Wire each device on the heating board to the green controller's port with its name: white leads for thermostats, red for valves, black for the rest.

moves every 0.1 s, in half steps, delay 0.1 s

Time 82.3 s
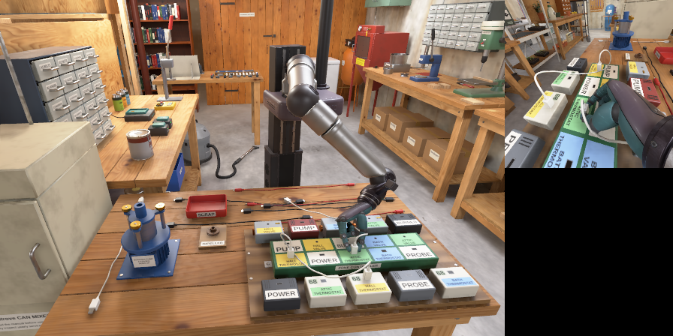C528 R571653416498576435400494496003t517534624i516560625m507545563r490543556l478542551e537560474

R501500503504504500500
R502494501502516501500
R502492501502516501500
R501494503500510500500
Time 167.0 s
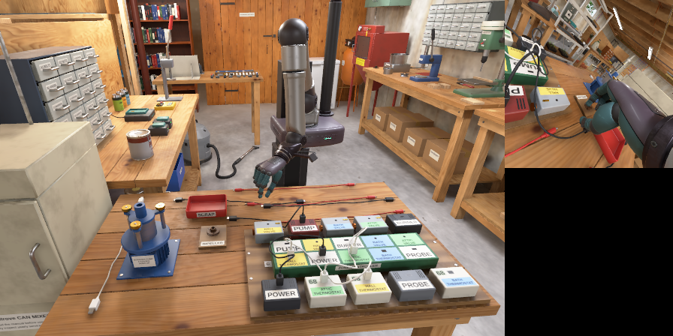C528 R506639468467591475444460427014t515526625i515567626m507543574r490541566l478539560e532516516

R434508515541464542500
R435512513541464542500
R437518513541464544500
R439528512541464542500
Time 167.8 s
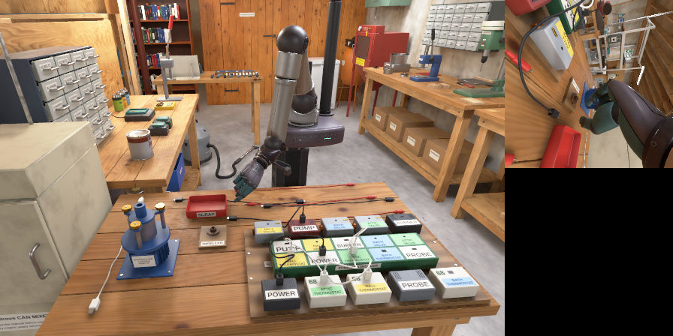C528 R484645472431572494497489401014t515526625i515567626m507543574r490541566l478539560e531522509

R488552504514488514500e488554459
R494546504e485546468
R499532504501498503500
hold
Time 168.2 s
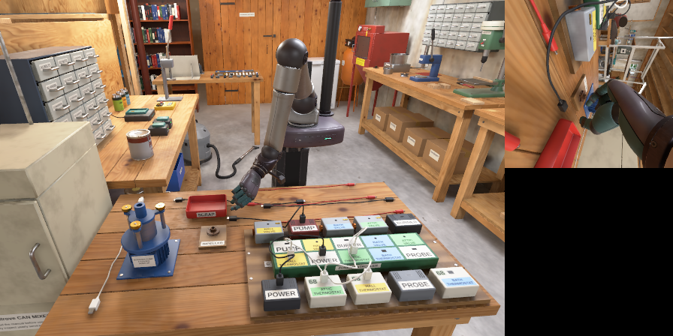C528 R481654473424565495507500400014t515526625i515567626m507543574r490541566l478539560e530531501

R501506503
hold
hold
hold
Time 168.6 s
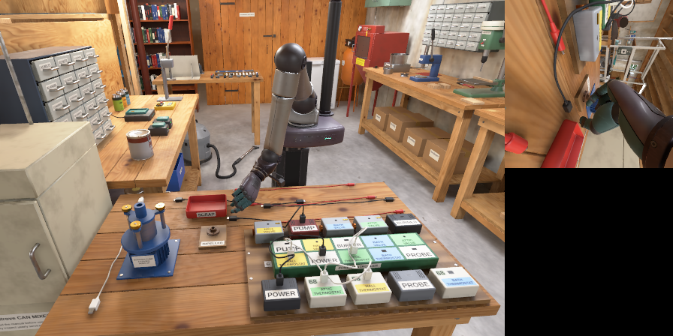C528 R481656473424564495507500400014t515526625i515567626m507543574r490541566l478539560e529534500

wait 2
R500518500503500499500
R498538499
R498552499503498499500
R500550500
R501538503
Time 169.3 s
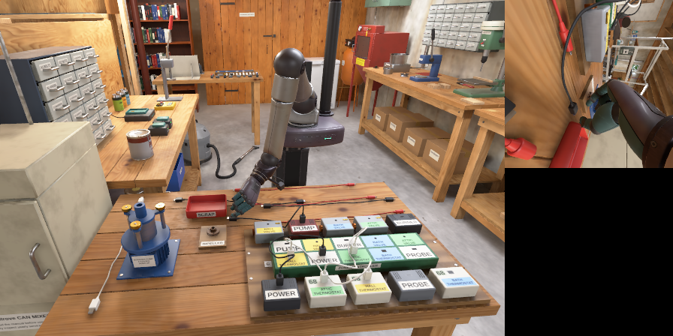C528 R481661473424565495507501400014t515526625i515567626m507543574r490541566l478539560e528538497

R501526503
hold
hold
R500500500
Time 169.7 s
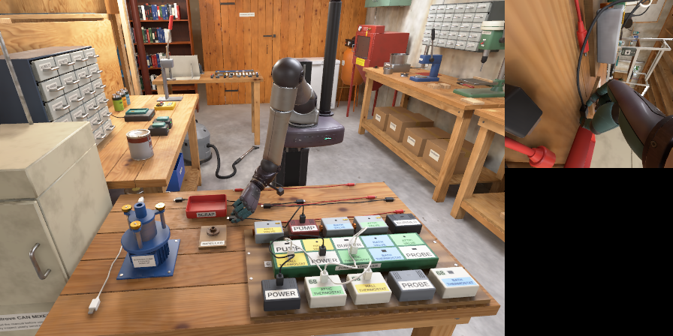C528 R481667473424565495508501400014t515526625i515567626m507543574r490541566l478539560e527544494

hold
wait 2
Rt500506500i500494500
hold
Ri500494500
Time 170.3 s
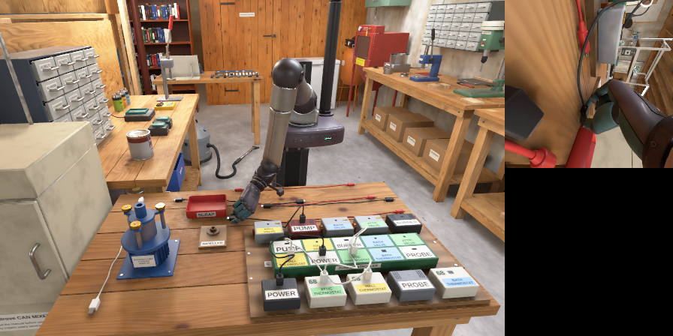C528 R481667473424565495508501400010t515529625i515565626m507543574r490541566l478539560e527544494

Rt500505500i501493500
Rt501503499i501496499
Rt501508497i502491497m500500499r500500499l501501499
Rt501514495i502487494m500500497r500500497l501500497
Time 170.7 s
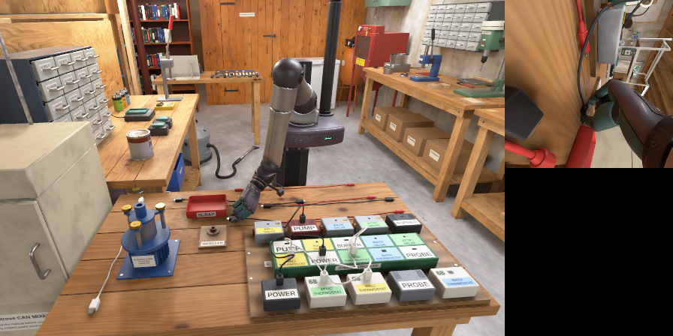C528 R481667473424565495508501400006t515531625i516561626m507543574r490541566l478539560e527544494

Rt501515495i502486495
Rm500500497r500500497l501500497
Rm500500497r500500497l501501497
Rt502514496m500500497
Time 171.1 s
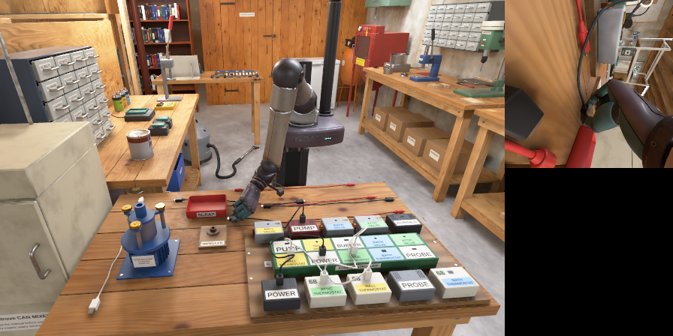C528 R481667473424565495508501400004t515532624i516560625m507543570r490540563l479539556e527544494

R499496502m500500497r500500497l500500498
R499492502m500500497r500500497l500500498
R502476501499502497500
R503460499497504497500m500500497r500501497l500501498
R509444493488512487500
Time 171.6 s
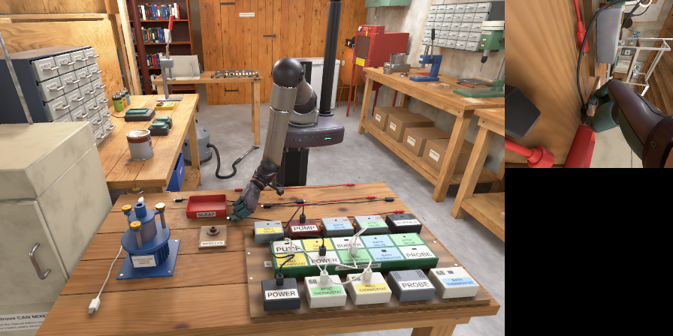C528 R481666473424565495507501400004t515532624i516560625m507544566r490540559l479540553e527543495

R515436484479522477500
R520430476468532466500m500501498r499501499l500501499e493424560
R525428469464538460500e494426562
R531430465462540459500
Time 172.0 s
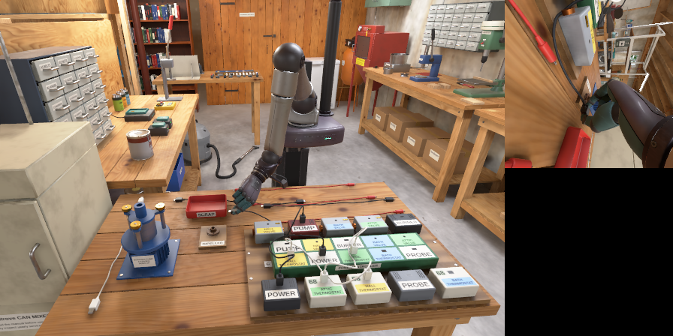C528 R483656470432573496496490401004t515532624i516560625m507544564r490541557l479541552e528532502

R535432460461540457500r500502499
R541440456461540457500
R543448452461540457500
R547460448461540458500
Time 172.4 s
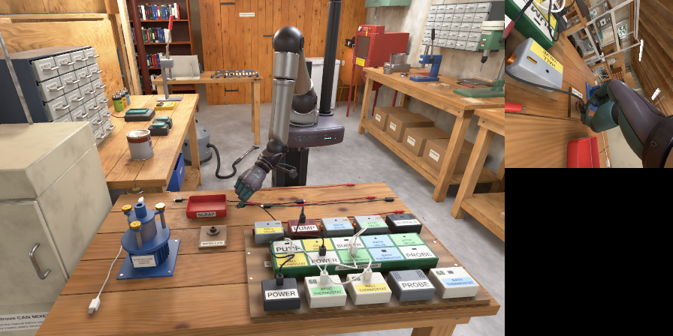C528 R489645463450586492468473409005t515532624i516560625m507545563r490543556l478541551e528521512

R549470446461540458500
R554480446461540458500
R555486444462540459500
R555492444463540457500
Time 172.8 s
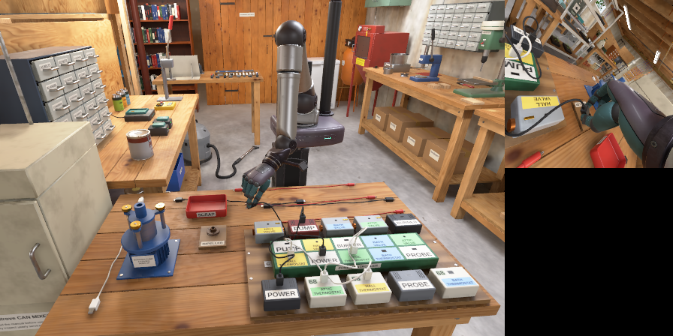C528 R498640453470593480441465427005t515532624i516560625m507545563r490543556l478541551e530518514

R553496444461540457500
R555500444461540457500e488522480
R555500444461540458500
R555502444461540458500
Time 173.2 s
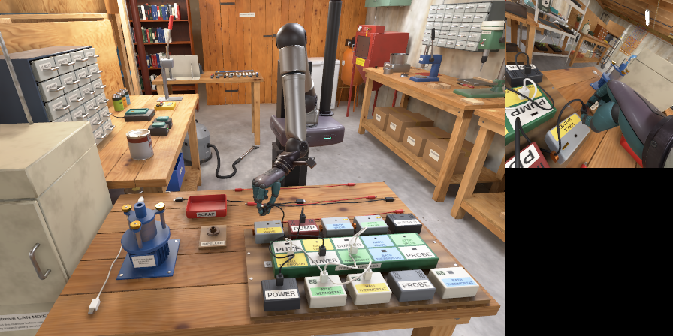C528 R508639443487592464418469452005t515532624i516560625m507545563r490543556l478541551e531520512

R554504446462538459500
R552506450464536462500
R546510454468532466500
R537524465476524473500
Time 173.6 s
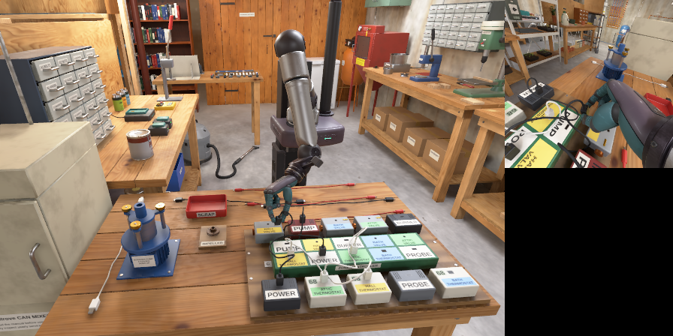C528 R518639432497584445404483479005t515532624i516560625m507545563r490543556l478541551e529525507

R525536475483516483500
R513540488491508490500
R506534496495504496500
R502522501
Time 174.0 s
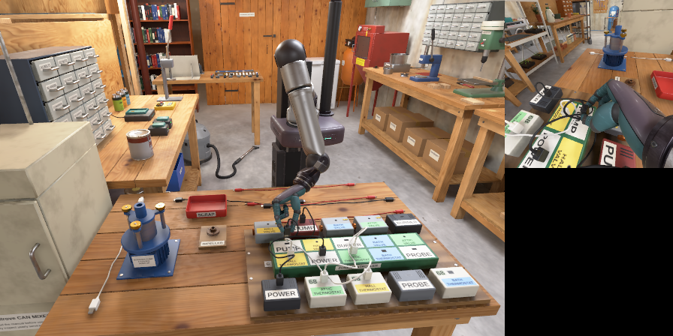C528 R523645427501577436401494492005t515532624i516560625m507545563r490543556l478541551e529532501

hold
R499502502
hold
hold
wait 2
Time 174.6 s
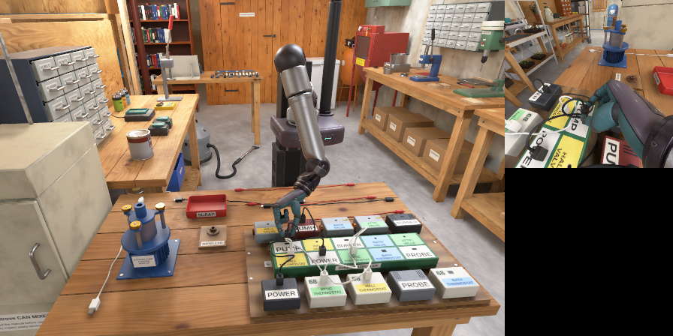C528 R524647426501576436400495492005t515532624i516560625m507545563r490543556l478541551e529534499

R501504503499504497500
R501510503498508495500
R501514503
R501514503
R499514502
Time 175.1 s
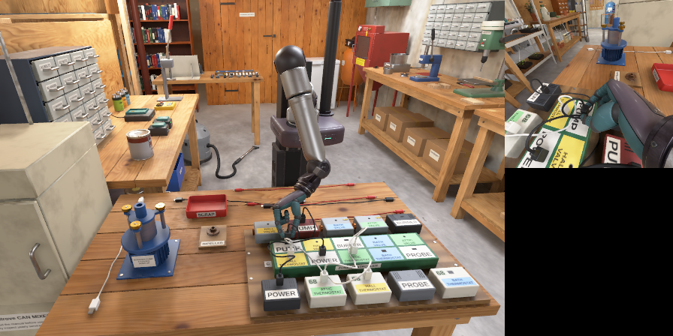C528 R524649426500576435400497496005t515532624i516560625m507545563r490543556l478541551e529535499

R499514502
R499512502
hold
hold
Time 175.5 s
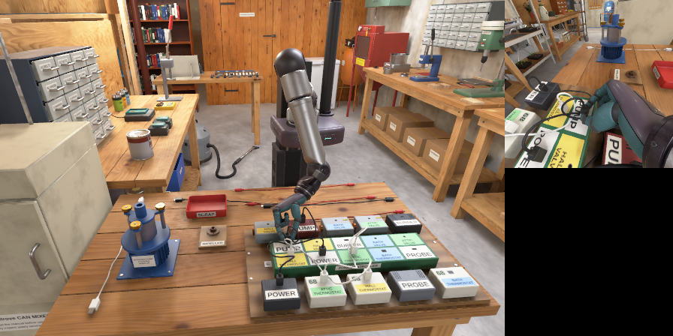C528 R524651426500576435400497496005t516532624i516560625m507545563r490543556l478541551e529537497

hold
hold
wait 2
Rt502523491i504477490m499500501r500499501
Rt504534484i507466482
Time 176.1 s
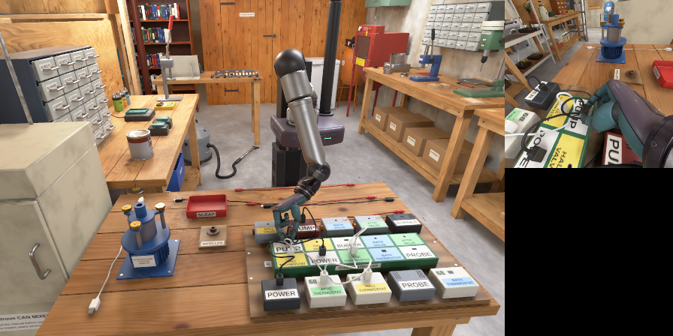C528 R524651426500576435400497496005t516532624i516560625m507545563r490543556l478541551e529537497

R499506502t504536483i506465481
R499510502r500501500
R501514503m500500499r500501499
R501516503i507465481
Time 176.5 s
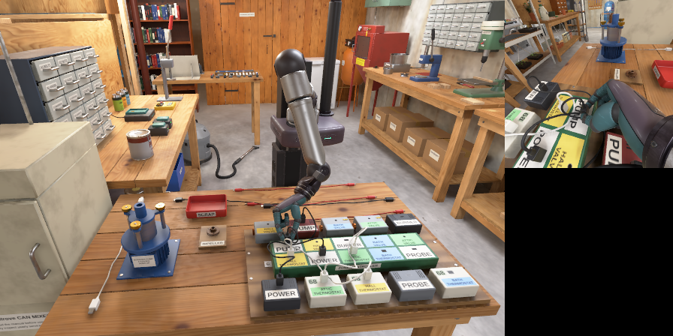C528 R524651426500576435400497496003t516533624i516560625m506545564r490542557l478541551e529538497

hold
hold
hold
hold
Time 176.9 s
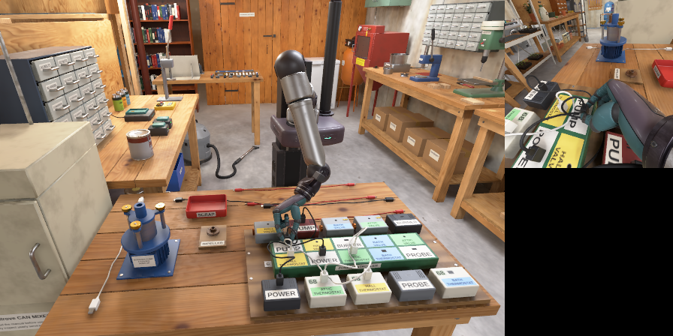C528 R524652426500575434400496496003t517534624i516560625m506545563r490543556l478541551e529539497

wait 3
R504514501501500503500
R506518502502502505500
R506520502502510505500
R506522502501518503500
R506522502502522501500
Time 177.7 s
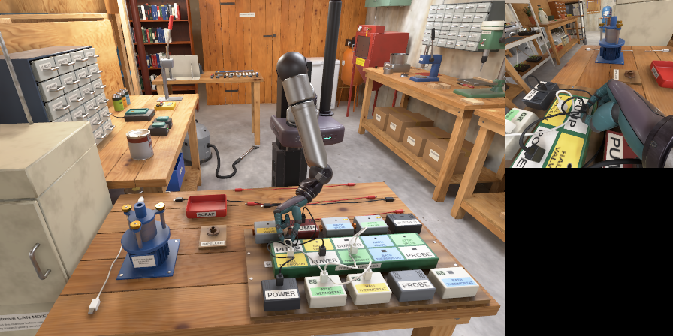C528 R524653427496575434400493499003t517534624i516560625m506545563r490543556l478541551e530540495

R504522501503518499500
R502522501503498499500
R497522501503476499500
R496522500503462499500e470500510
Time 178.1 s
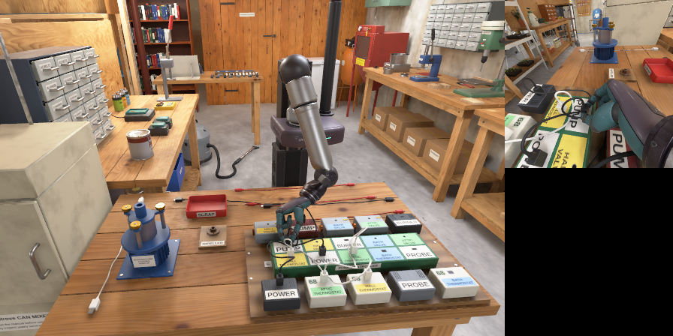C528 R524653426491575434400493505003t516534624i516560625m506545563r490543556l478541551e532541494

R496520500503460497500
R499510502503480497500
R502500501503504499500
R504496500503516499500
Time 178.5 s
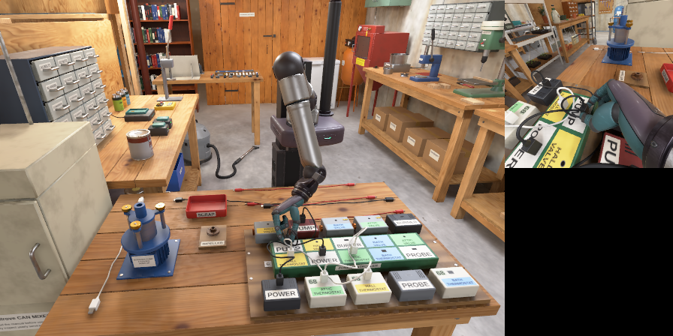C528 R524653427503575434401493487003t519534624i516560625m506545563r490543556l478541551e528540496

R504494500503516499500
R504494501
hold
R502496501500502500500
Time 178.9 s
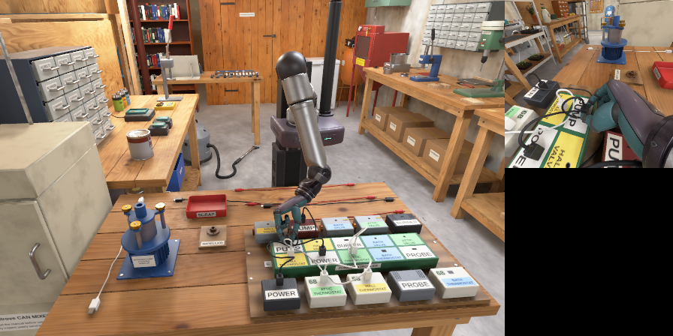C528 R524653426498576435400494495003t516534624i516560625m506545563r490543556l478541551e530539496

hold
hold
hold
Rt504532485i507467483m500500501r500500501
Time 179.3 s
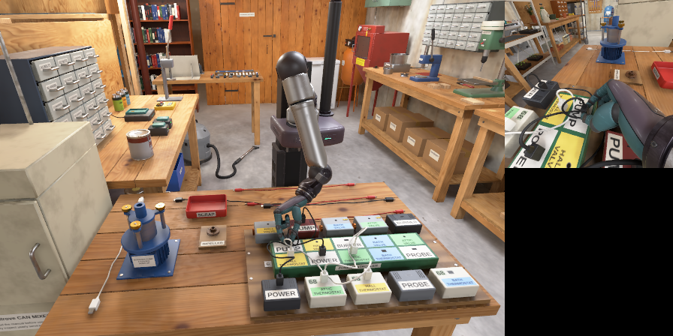C528 R524653426498576435400494496003t516534624i516560625m506545563r490543556l478541551e530539496

Rt501518493i503482492m500499505r500499502l500500503
Rt500500499i501500499m500499510r500499505l501498507
Rt499493501i499507500m500500507r500498505l500499505
Rt500492501i500507500m500500504l500499503
Rt500492501i499506500m500500502r500500502l500500502
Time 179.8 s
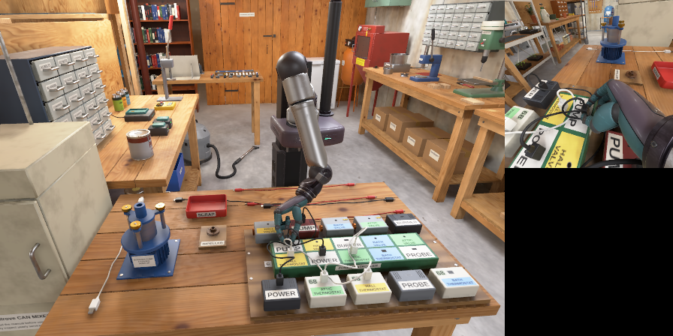C528 R524653426498576435400494496005t515533623i515562625m506543569r490542560l479540555e530539496

Rt500494500i500502500m500500502r500500502
Rm500500502
Ri500499500m500500502r500500502l500500501
Rr500500502
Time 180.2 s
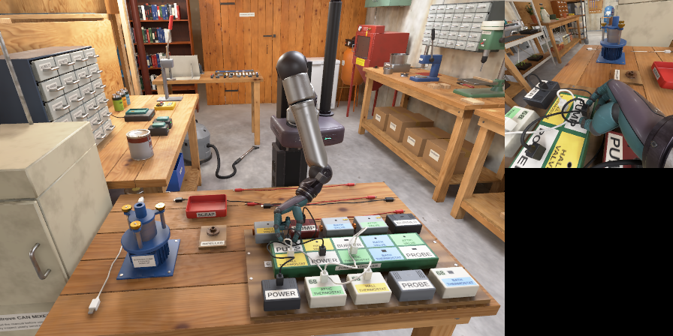C528 R524652426498576435400494496016t515524624i515568625m506543573r490541563l478540558e530539496

R501490509
R500474522t500500501r500499501l501499501
R505450536503504497500r500499501
R513424548507508492500t500502500
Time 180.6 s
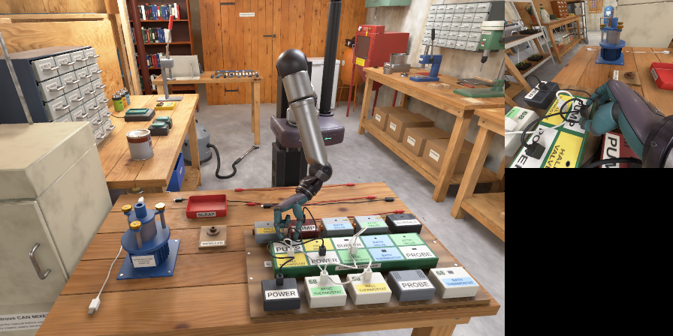C528 R524650428498576435400494496017t515524625i515568625m506543574r490541565l479539559e530537497

R530402553517516485500t500503500
R549386554526524478500e515400588
R575388556533530470500e515412588
R596402562537534465500e512434574
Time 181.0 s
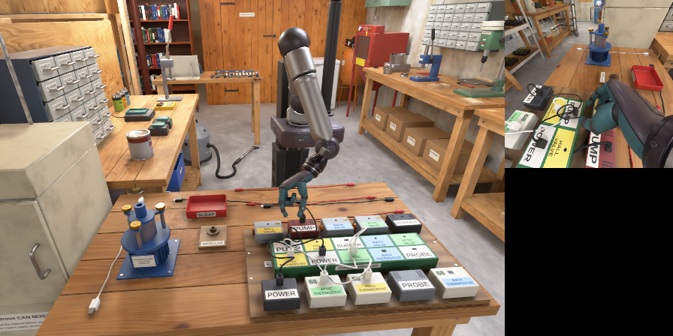C528 R530634437498582443400502506014t515526625i515568625m506543574r490540566l479539560e532523508

R613426569538534464500e510458549
R621452574540534464500
R626474578540534464500
R630488580540534464500
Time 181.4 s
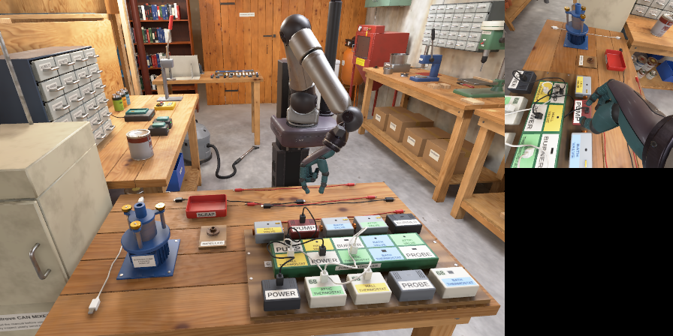C528 R549622449506592461406518529014t515527625i515568625m506543574r490540566l479539560e534514518

R630496580540534464500
R629498582540534464500
R627500581540536464500
R627500581540536464500
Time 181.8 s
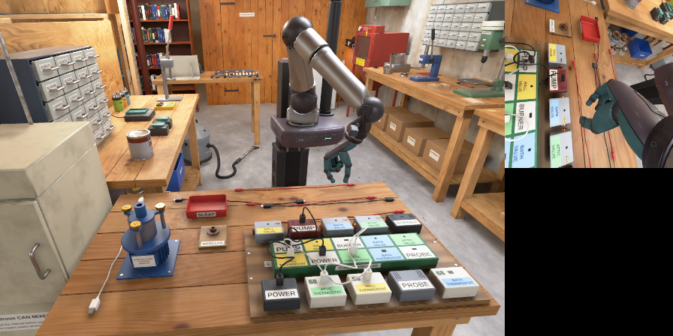C528 R571622463520596480419527552014t515527625i515568625m506543574r490540566l479539560e536515516

R627500581539536466500e487542456
R627502581539534466500e461568441
R624504582538534464500e439598426
R624508582538536464500e429626418
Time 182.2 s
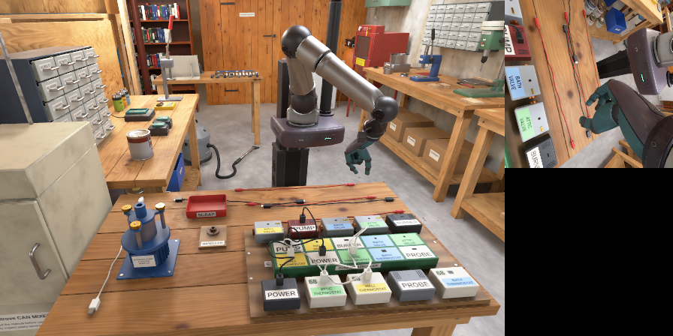C528 R594622477536593495437528573014t515527625i515568625m506543574r490540566l479539560e534521509

R621520581538536464500e433654415
R618540577540536464500e443686415
R607566571540536464500e452708425
R597590565540536464500e464704445
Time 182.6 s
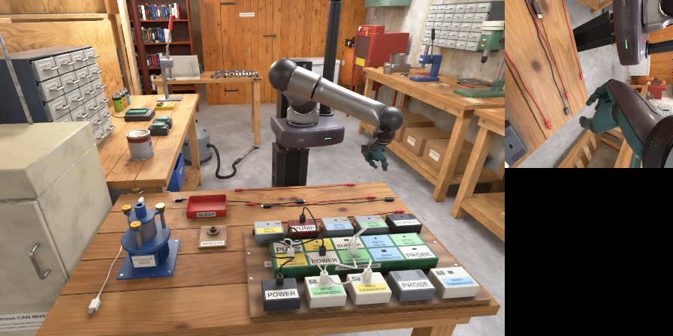C528 R615626491554584506459520589014t515527625i515568625m506543574r490540566l479539560e524545495

R581604556537536465500e475698466
R567608548534532468500
R550602537527526474500e480660501
R535592527520520482500
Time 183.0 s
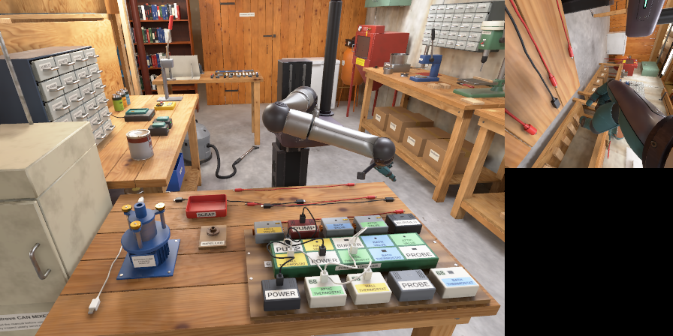C528 R630643500571570510480506598014t515527625i515568625m506543574r490540566l479539560e519577488

R519574516511512489500
R507554509505506493500
R502536505
R499518502
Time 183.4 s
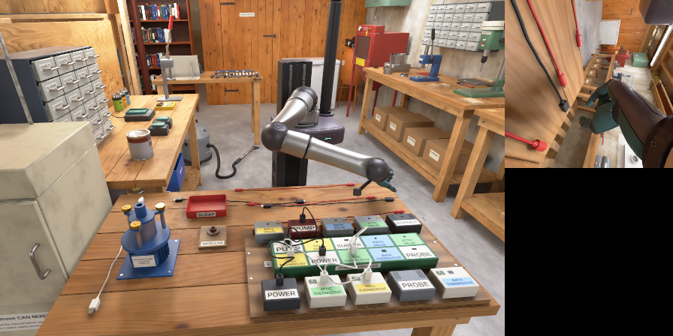C528 R633655502576564510487500599014t515527625i515568625m506543574r490540566l479539560e518594489

hold
hold
R499500502
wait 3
R499518502499498502500
R499536502499498504500
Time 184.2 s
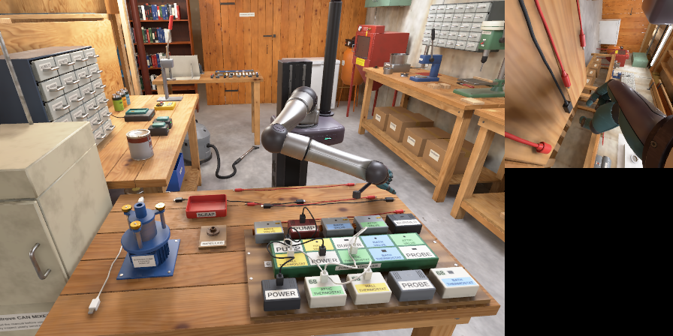C528 R633656502576564510487500599014t515527625i515568625m506543574r490540566l479539560e518596489

R499550502
R499550502
R499540502
R499526502
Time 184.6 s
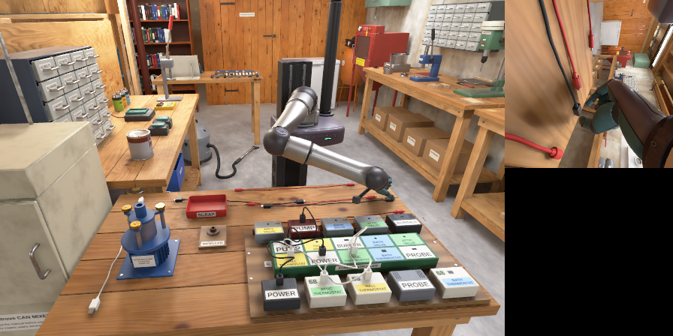C528 R633663502575565510486500599014t515527625i515568625m506543574r490540566l479539560e520599488

hold
R497506501
hold
hold
